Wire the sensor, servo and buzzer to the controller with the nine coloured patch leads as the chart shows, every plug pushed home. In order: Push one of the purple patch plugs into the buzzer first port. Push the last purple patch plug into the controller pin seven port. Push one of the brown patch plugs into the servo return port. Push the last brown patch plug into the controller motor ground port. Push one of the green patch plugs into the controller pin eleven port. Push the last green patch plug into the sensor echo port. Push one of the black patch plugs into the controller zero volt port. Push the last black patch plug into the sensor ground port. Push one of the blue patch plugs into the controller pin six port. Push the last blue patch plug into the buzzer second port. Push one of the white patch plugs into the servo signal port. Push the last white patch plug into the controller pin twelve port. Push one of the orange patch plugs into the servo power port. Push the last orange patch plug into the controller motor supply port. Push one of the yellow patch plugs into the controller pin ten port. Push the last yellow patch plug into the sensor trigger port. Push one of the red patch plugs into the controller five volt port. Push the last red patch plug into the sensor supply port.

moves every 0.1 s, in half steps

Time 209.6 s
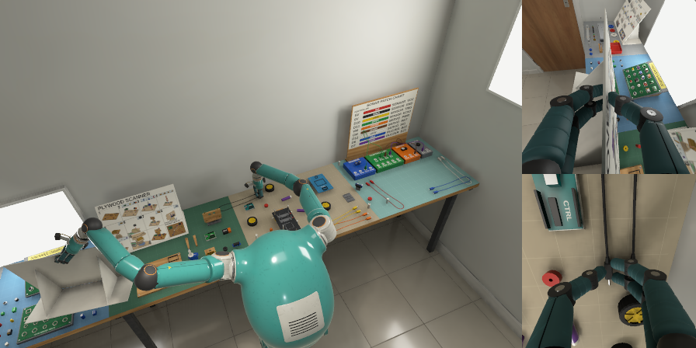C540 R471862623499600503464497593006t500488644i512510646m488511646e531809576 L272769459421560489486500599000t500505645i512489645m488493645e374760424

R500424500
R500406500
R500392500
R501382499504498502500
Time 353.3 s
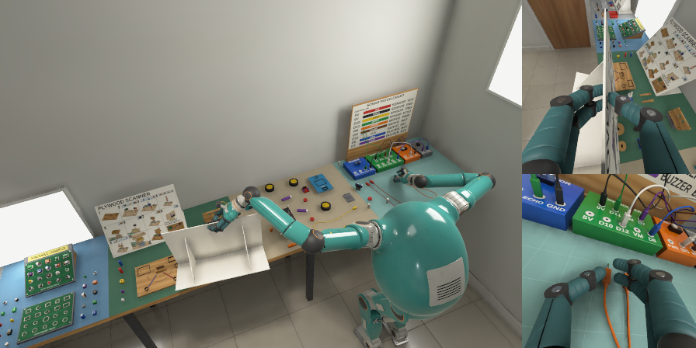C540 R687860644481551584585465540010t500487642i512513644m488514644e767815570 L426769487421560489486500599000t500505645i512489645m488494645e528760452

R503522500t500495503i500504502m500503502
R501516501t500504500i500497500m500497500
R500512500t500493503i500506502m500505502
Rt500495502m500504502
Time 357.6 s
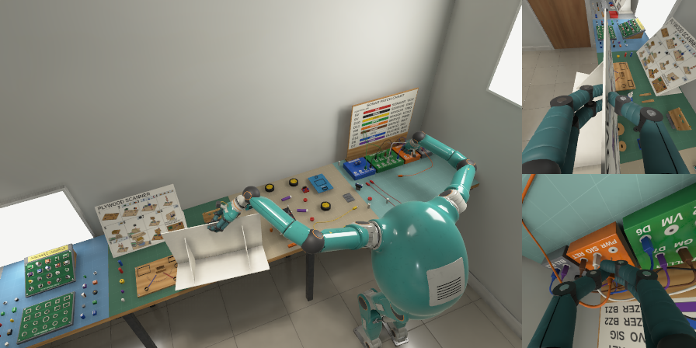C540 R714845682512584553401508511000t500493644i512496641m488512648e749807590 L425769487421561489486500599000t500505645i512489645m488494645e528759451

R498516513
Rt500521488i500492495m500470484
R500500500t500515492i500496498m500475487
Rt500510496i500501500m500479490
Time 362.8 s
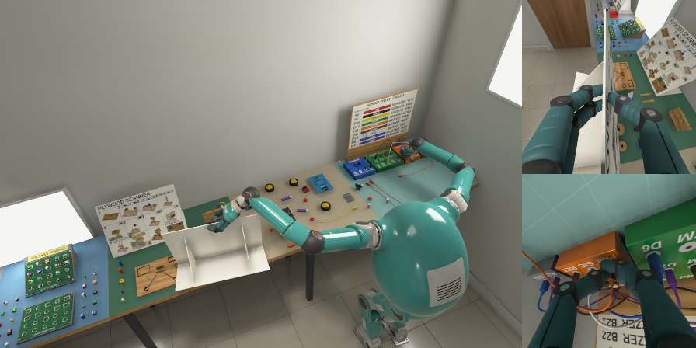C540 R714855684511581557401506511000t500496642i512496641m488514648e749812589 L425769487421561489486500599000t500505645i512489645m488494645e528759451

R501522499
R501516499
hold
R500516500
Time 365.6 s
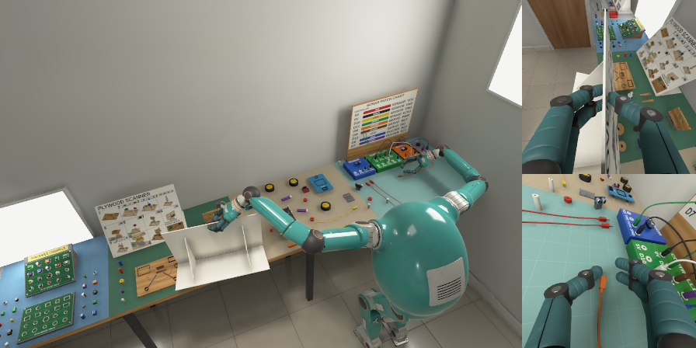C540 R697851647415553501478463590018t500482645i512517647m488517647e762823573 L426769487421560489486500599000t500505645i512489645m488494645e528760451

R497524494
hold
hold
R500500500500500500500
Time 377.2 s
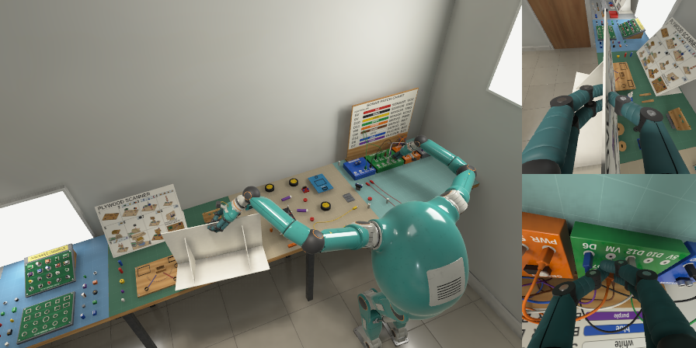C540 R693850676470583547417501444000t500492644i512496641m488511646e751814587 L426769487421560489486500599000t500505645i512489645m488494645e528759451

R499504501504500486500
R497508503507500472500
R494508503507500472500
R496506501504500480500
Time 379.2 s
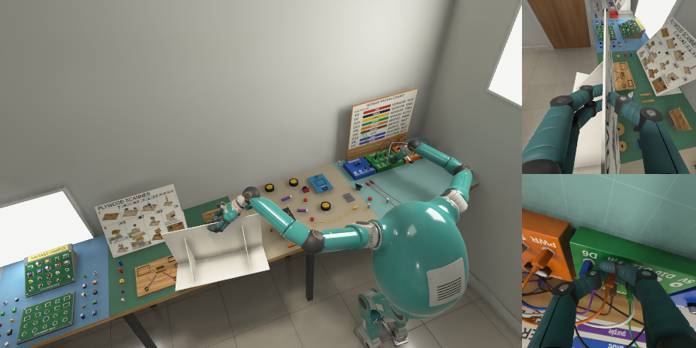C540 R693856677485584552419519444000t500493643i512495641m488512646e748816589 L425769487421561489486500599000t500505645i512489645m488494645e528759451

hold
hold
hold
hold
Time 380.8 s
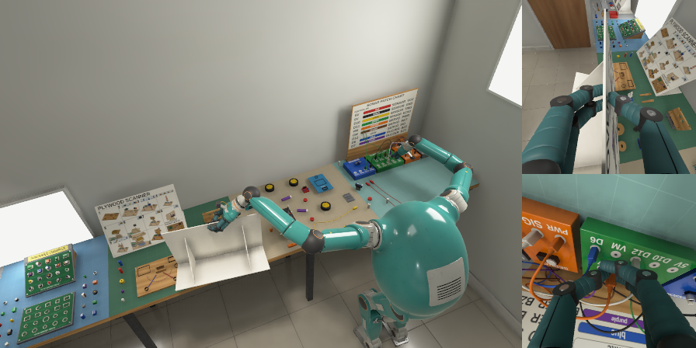C540 R693848677486585550419519444000t500494643i512496641m488513647e748812590 L426769487421560489486500599000t500505645i512489645m488494645e528759451

hold
hold
hold
R500504500500500506500
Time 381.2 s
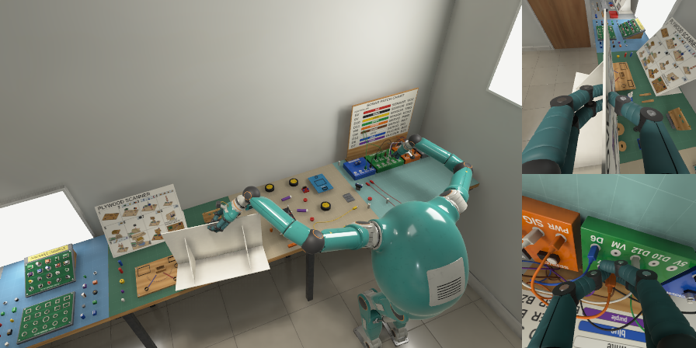C540 R693847677485585550419519444000t500494643i512496641m488513647e748812590 L426769487421560489486500599000t500505645i512489645m488494645e528759451

R501508499500500508500
R501514499500500508500
R501518499500500508500t500525484m500468482
R500520500501500507500
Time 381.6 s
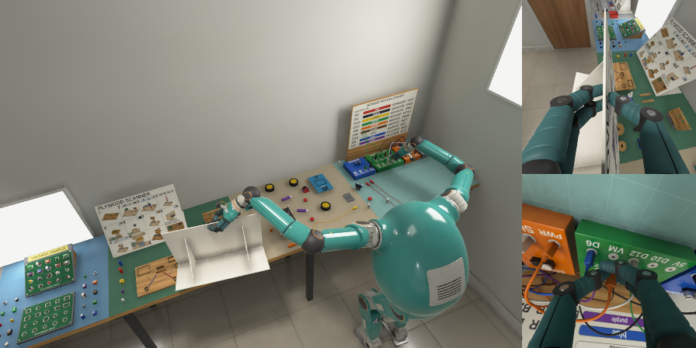C540 R693850677480584550418513444000t500494643i512496641m488513647e749813589 L426769487421560489486500599000t500505645i512489645m488494645e528759451

R500520500501500504500
R500518500
R500514500
R501512499
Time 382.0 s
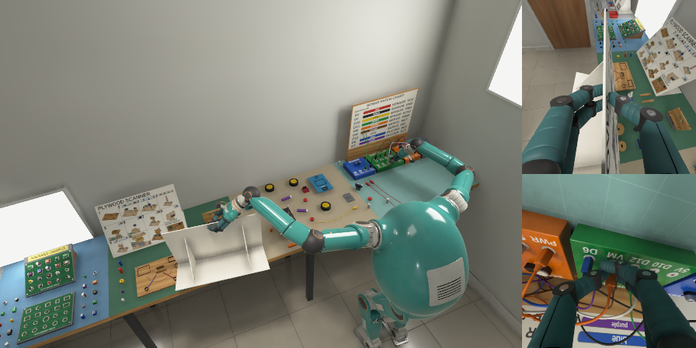C540 R693854677478583551418513444000t500494643i512496641m488513647e750815588 L426769487421560489486500599000t500505645i512489645m488494645e528759451

R501510499
R501508499
hold
R503506500
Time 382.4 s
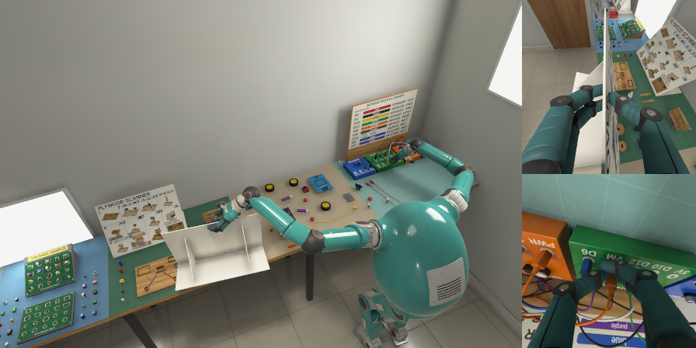C540 R693854676478583551418513444000t500494643i512496641m488513647e750816588 L426769487421560489486500599000t500505645i512489645m488494645e528759451

hold
hold
hold
R501508499
R501510499
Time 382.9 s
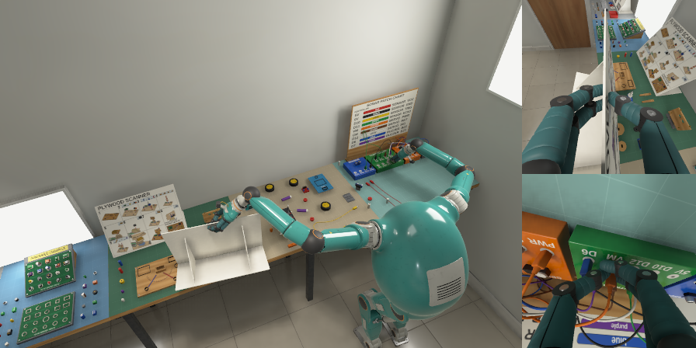C540 R693854677478583551418513444000t500494643i512496641m488513647e750816588 L426769487421560489486500599000t500505645i512489645m488494645e528759451

R501512501t500524485m500467481
R501512501
hold
hold
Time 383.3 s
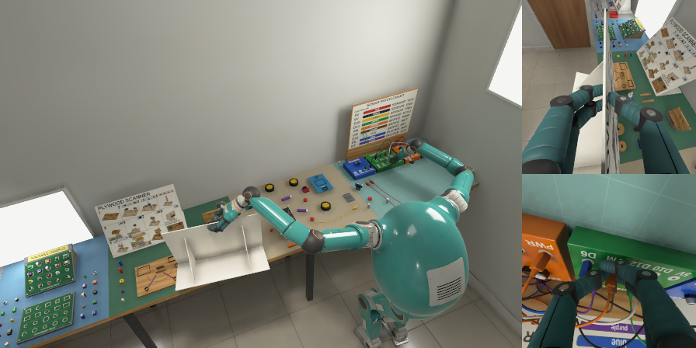C540 R693855677478583551418513444000t500494643i512496641m488513647e750816588 L426769487421560489486500599000t500505645i512489645m488494645e528759451

R501504499t500513494i500494497m500482493
R501502499t500501500i500499500m500499500
R503500500t500499500i500501500m500501500
R501498501t500498500i500503500m500503500
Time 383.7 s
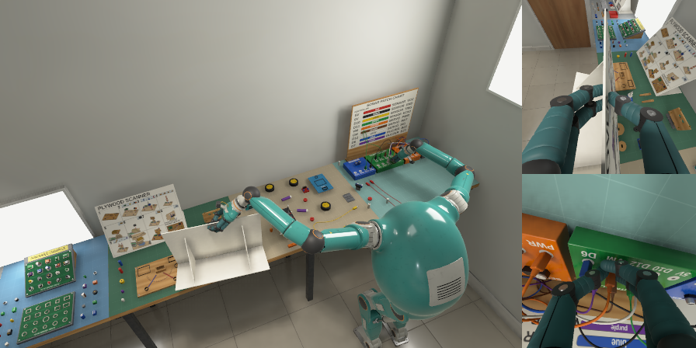C540 R693855677478583551418513444000t500492644i512497642m488514648e750816588 L426769487421560489486500599000t500505645i512489645m488494645e528759451

Rt500497499i500504499m500503499
R500496500t500496500i500510502m500503499
R500490500t500494501i500513504
R500484500t500493502i500513505
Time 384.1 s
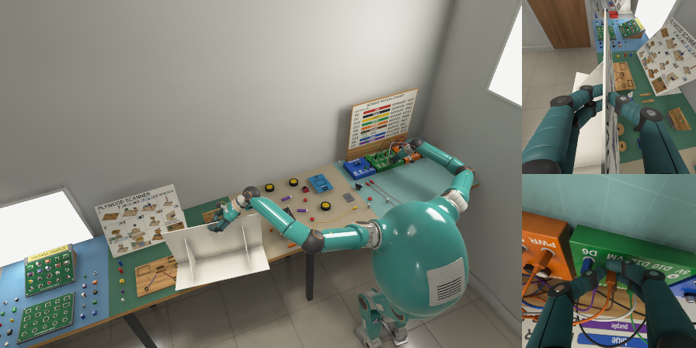C540 R693854677479584551418513444008t500487644i512507643m488518647e750816588 L426769487421560489486500599000t500505645i512489645m488494645e528759451

R500482500i500510504
R500484500t500498501m500498500
R500490500i500504501
hold
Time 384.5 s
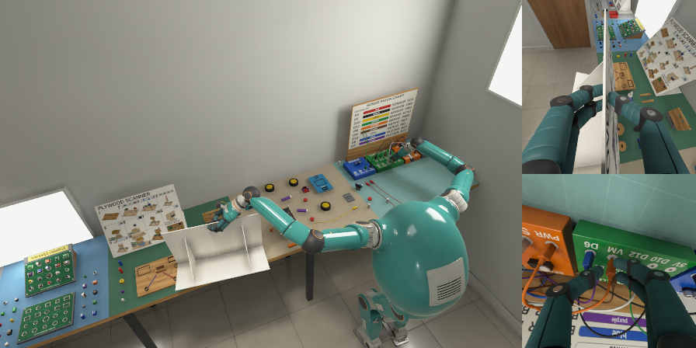C540 R693851677479584551418513444015t500484646i512514646m488517647e750814588 L426769487421560489486500599000t500505645i512489645m488494645e528759451

hold
R504498502497500503500
R506496503497500506500
R504498502
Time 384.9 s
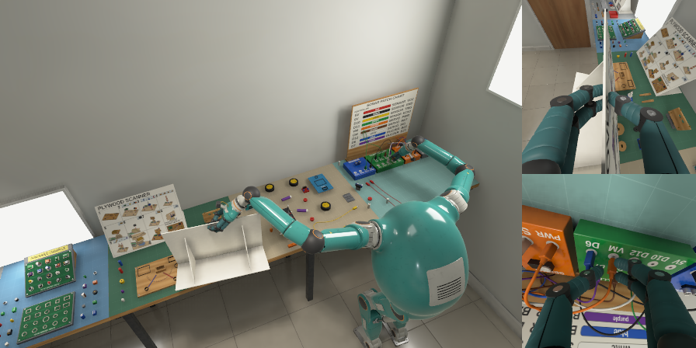C540 R693850677477584549418510444015t500484646i512515646m488516647e750814588 L426769487421560489486500599000t500505645i512489645m488494645e528759451

hold
Rt500499500
Rm500499500
hold
hold
R503502500
Rm500499499
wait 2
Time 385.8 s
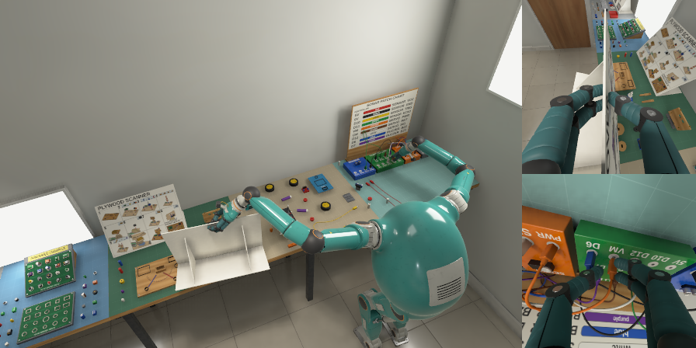C540 R694850677477584549418510444015t500483645i512515646m488516646e750814588 L426769487421560489486500599000t500505645i512489645m488494645e528759451

Rt500505500i500495500
Rm500500501
Rt500505500m500500501
Rt500505500i500495500m500499500
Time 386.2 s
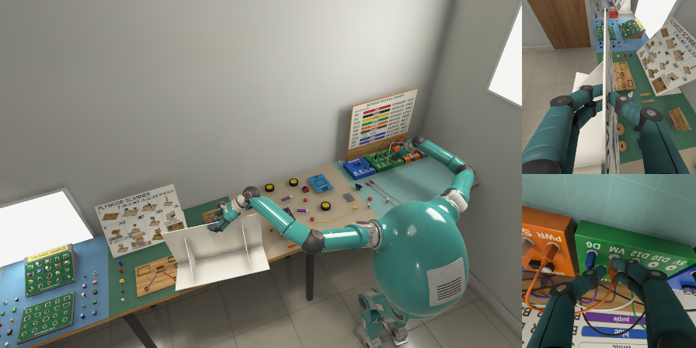C540 R694850677477584549418510444009t500488646i512511646m488517647e750814588 L426769487421560489486500599000t500505645i512489645m488494645e528759451

Rt500505500i500495500m500499499
Rt500505500i500495500
Rt500502500i500498500m500498500
Rt500507496i500495497m500492497
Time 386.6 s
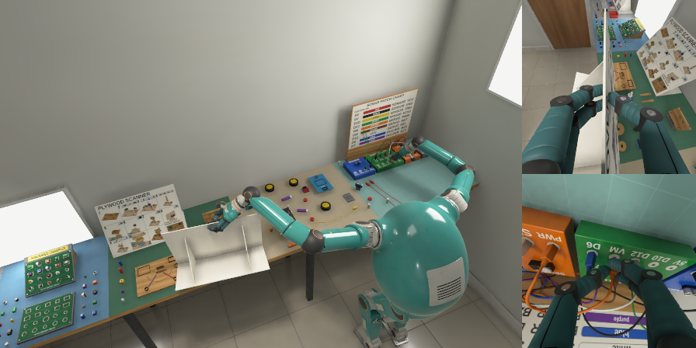C540 R694850677477584549418510444002t500493646i512506647m488517647e750814588 L426769487421560489486500599000t500505645i512489645m488494645e528759451

Rt500515491i500489494m500485494
Rt500513492i500491495m500486495
Rt500512494i500492497m500486495
hold
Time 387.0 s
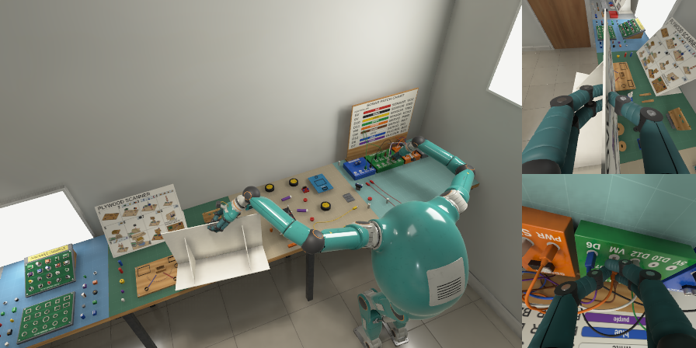C540 R694851677477584549418510444000t500495644i512502644m488516646e750814588 L426769487421560489486500599000t500505645i512489645m488494645e528759451

hold
Ri500494497m500486495
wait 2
R500508500
R501516501
R503524500t500513493i500493496m500484494
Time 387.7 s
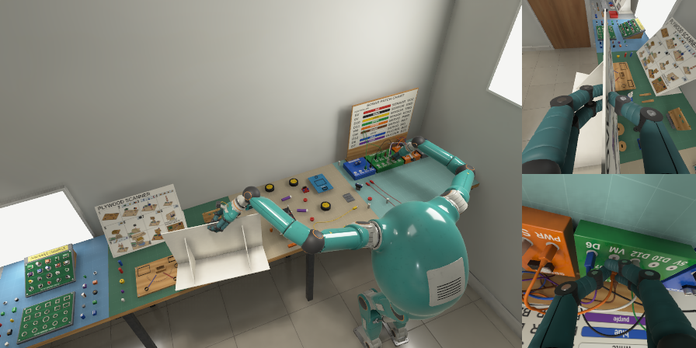C540 R694851677476583550418510444000t500495644i512502644m488516646e750814588 L426769487421560489486500599000t500505645i512489645m488494645e528759451

R503530500t500516491i500490495m500481493
R501530501t500519489i500488493m500479491e500504500
R503526500t500521487i500486492m500476489
Rt500523485i500484491m500474488
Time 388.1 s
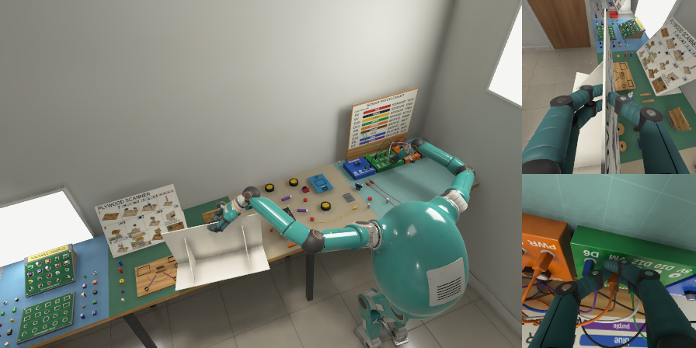C540 R693855677476583550418510444000t500496643i512500643m488516647e750815588 L426769487421561489486500599000t500505645i512489645m488494645e528759451

R506518500t500526483i500483490m500471486
Rt500525483
Rt500524484m500471485
hold
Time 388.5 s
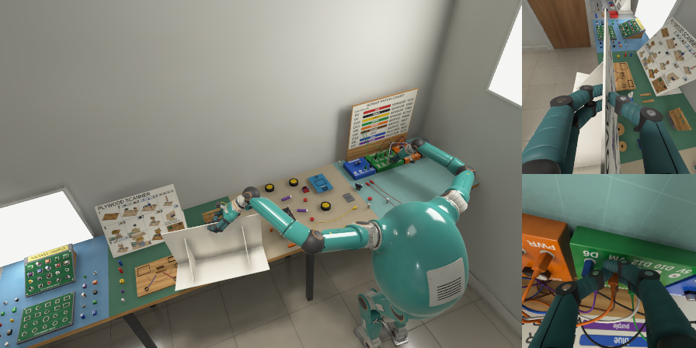C540 R693855677476583550418510444000t500497643i512500643m488516647e750815588 L425769487421561489486500599000t500505645i512489645m488494645e528759451

R506516500
R504506499
R504496499
R503494500t500523485m500469484
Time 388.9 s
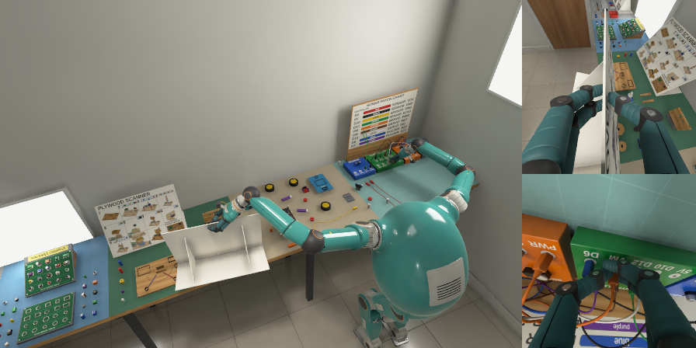C540 R694855677476584549418510444000t500497642i512500643m488516647e750815588 L426769487421560489486500599000t500505645i512489645m488494645e528760452

hold
hold
hold
Rt500518490i500488493m500476489
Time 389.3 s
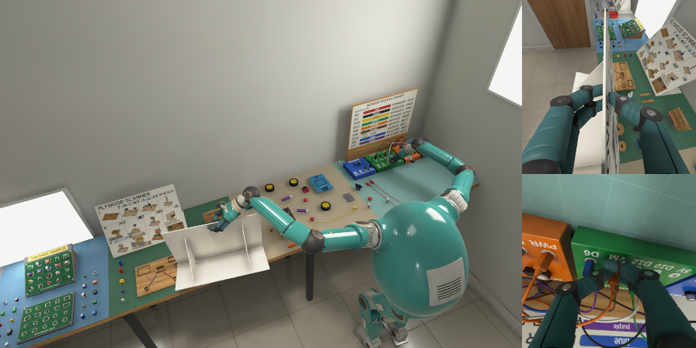C540 R694854677477584549418510444000t500497643i512500643m488516647e750815588 L426769487421560489486500599000t500505645i512489645m488494645e528759451

Rt500506497i500496498m500491497
Rt500499500i500501500m500501500
R503496500t500498500i500502500m500502500
Rt500497499i500502499m500503499
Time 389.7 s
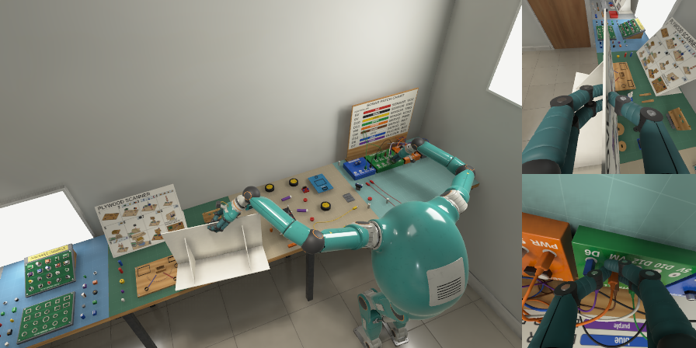C540 R694854677477584549418510444000t500495644i512502644m488519648e750815588 L426769487421560489486500599000t500505645i512489645m488494645e528759451

Rt500497499i500503499m500503499
Rt500492501i500509502
Rt500492502i500511503
Rt500492502i500510503
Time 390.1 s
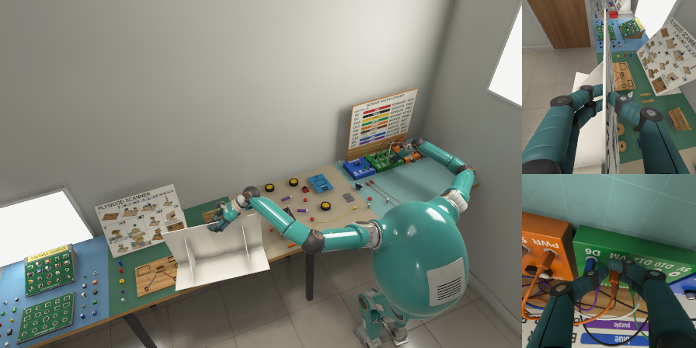C540 R694854677477584549418510444008t500490643i512509644m488522647e750815588 L426769487421560489486500599000t500505645i512489645m488494645e528759451

Rt500492503i500506502m500498500
R501500501t500492503i500504501m500495500
R503492500t500492503i500502501m500494500
R503482500t500492503
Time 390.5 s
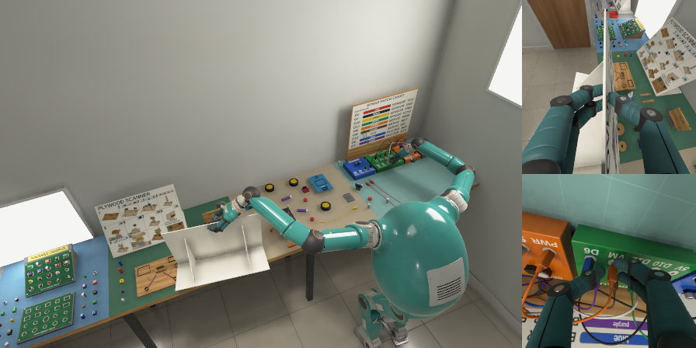C540 R694853677477584549418510444014t500486645i512515646m488518647e750814588 L426769487421560489486500599000t500505645i512489645m488494645e528759451

R501480501t500492502
R501482501
Rm500498500
hold
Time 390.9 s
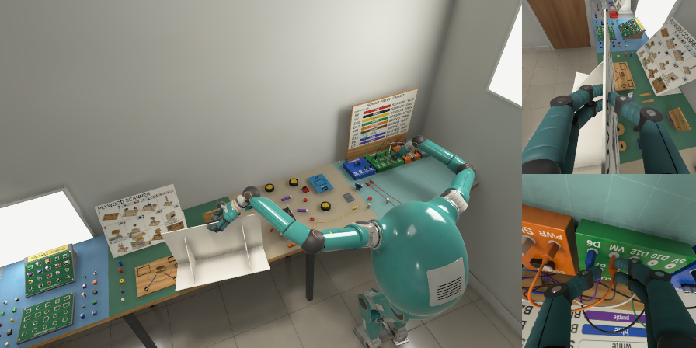C540 R694849677477584549418510444018t500480646i512515647m488516647e750813588 L426769487421560489486500599000t500505645i512489645m488494645e528759451

R500498500t500498500
Rt500499500
Rt500505500i500496500m500495500
R500500500t500506500i500495500m500494500
R499502501t500507499i500495500
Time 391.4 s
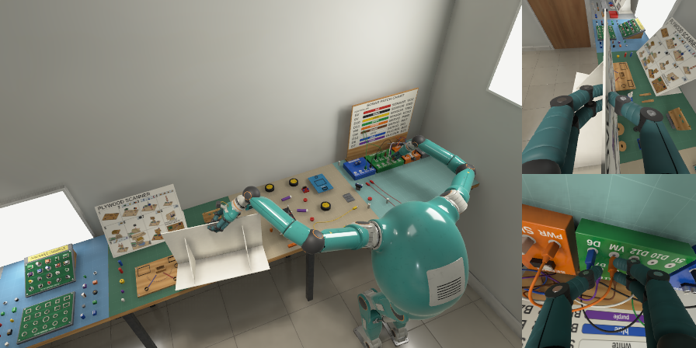C540 R694849677477584549417510444015t500482646i512514647m488514647e750813588 L426769487421560489486500599000t500505645i512489645m488494645e528759451

R499502501t500507499i500495500m500499499
Rt500506499i500495500
Rt500505500i500495500
Rt500505500i500495500
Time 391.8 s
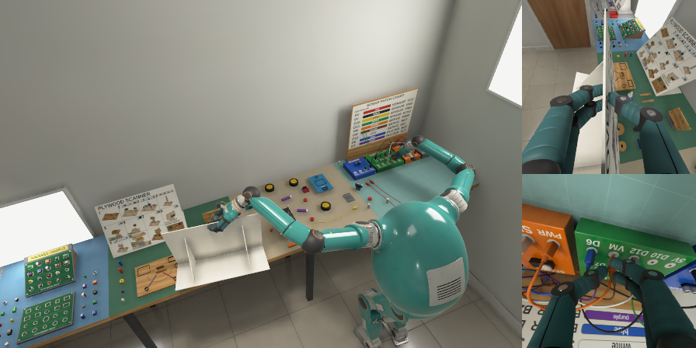C540 R693849677477584549418510444003t500490645i512508647m488512647e750813588 L426769487421560489486500599000t500505645i512489645m488494645e528759451

Rt500502500i500499500
Rt500507496i500495497m500493497
Rt500515491i500488493m500485494
Rt500514492i500489494m500486494
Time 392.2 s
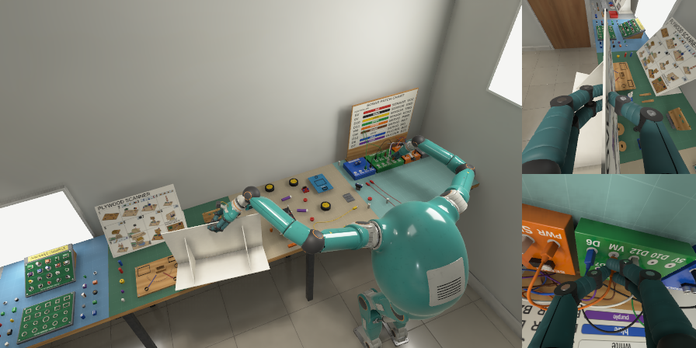C540 R693849677477584549418510444000t500494644i512504646m488512646e750813588 L426769487421560489486500599000t500505645i512489645m488494645e528759451

Rt500510495i500491496m500489496
Rt500505498i500496499m500493498
Rt500502500i500499500m500496499
Rt500500501i500499500m500497499
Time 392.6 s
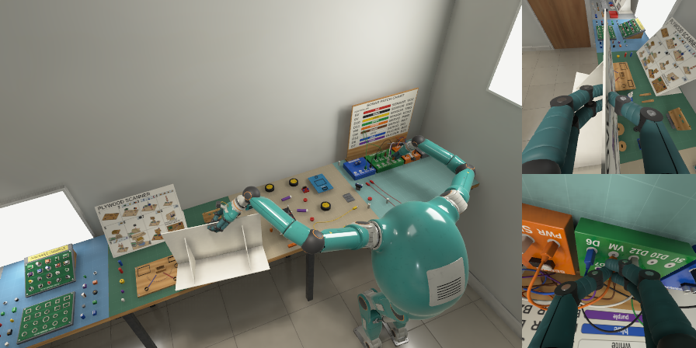C540 R693849677477584549418510444000t500496643i512503645m488510646e750813588 L426769487421560489486500599000t500505645i512489645m488494645e528759451

Rt500501500i500499500
Rm500496499
hold
R501506501i500498499
R501512501
R501518501
R503522500
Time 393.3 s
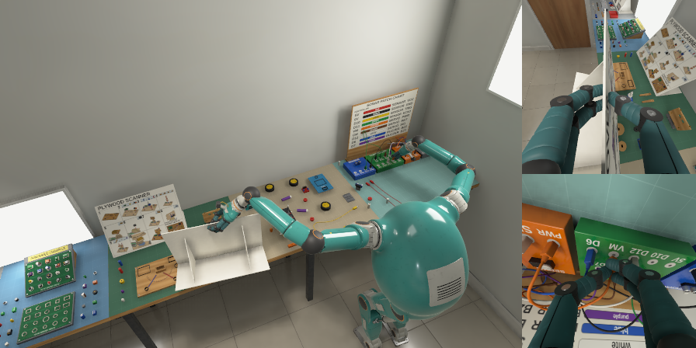C540 R693849677476583550418510444000t500495644i512503646m488510646e750813588 L426769487421560489486500599000t500505645i512489645m488494645e528759451

R503526500
R501530501496500498500
R501530501
R503530500
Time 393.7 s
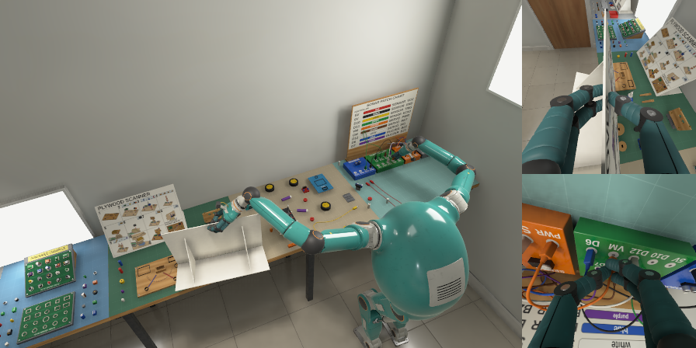C540 R693850677476583551418510444000t500495644i512503645m488510646e750813588 L425769487421561489486500599000t500505645i512489645m488494645e528759451

hold
hold
hold
R501528499
